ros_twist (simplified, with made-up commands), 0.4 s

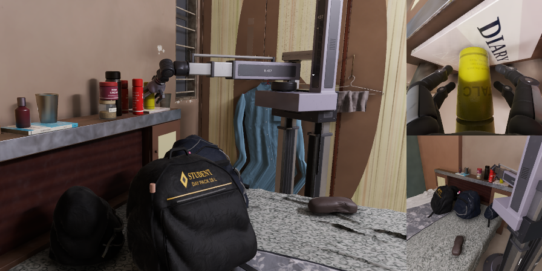R 742 -288 453, 12 -74 -67, 99 16 0, 78, tips 19 -47 146, 18 47 147, -18 47 146, -18 -47 146. Camera 1339 1399 583, -48 -86 -18, -88 48 2

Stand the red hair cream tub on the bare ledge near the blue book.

twist: {linear: {x: 0.000, y: 0.000, z: 0.024}, angular: {x: 0.00, y: 0.00, z: 0.00}}
gripper: {position: 0.079}
thumb: {thumb_x: 0.000, thumb_y: 0.000, thumb_z: 0.000}
index: {index_x: 0.000, index_y: 0.000, index_z: 0.000}
middle: {middle_x: 0.000, middle_y: 0.000, middle_z: 0.000}
ring: {ring_x: 0.000, ring_y: 0.000, ring_z: 0.000}
